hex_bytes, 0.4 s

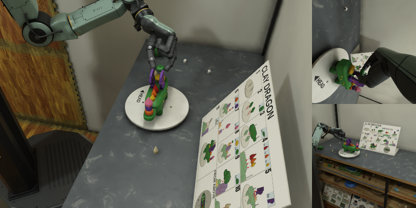R 9 561 767, -13 54 -83, 99 0 -15, 11, tips 19 37 149, 20 80 150, 8 53 78, -13 51 69. Base. Camera 715, 0 69 72, 100 1 0

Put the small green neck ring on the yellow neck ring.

8A980386C800800800FFF800800800800800800800800800800800800800800800
